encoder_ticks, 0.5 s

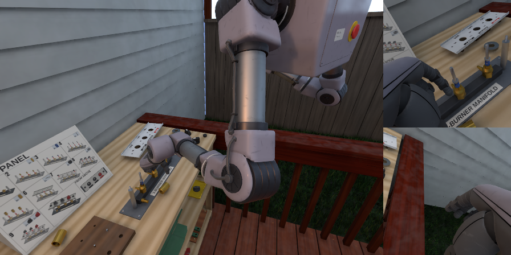R joints -13 21 129 14 -78 13, 399 -330 286, -1 0 -100, 100 0 -1, 96, tips 15 -12 123, 26 105 124, 5 106 125, -16 106 122, -40 102 103. L joints -31 22 112 19 -41 30, 325 334 140, 6 -31 -95, -96 -27 3, 37, tips 15 -10 124, 24 -81 126, 5 -43 74, -11 -40 66, -27 -38 60. Torso joints 692. Base. Camera -262 617 686, 69 -54 -49, -63 -77 -4
1898,2288,3519,2207,1163,2200,96,15,-12,123,26,105,124,5,106,125,-16,106,122,-40,102,103,1699,2297,3324,2263,1580,2391,37,15,-10,124,24,-81,126,5,-43,74,-11,-40,66,-27,-38,60,692,0,0,2048

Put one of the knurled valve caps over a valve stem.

1899,2285,3519,2204,1162,2198,96,15,-12,123,26,105,124,5,106,125,-16,106,122,-40,102,103,1725,2231,3125,2237,1760,2518,30,15,-14,124,23,-76,125,5,-44,73,-11,-40,65,-27,-38,59,692,0,0,2048
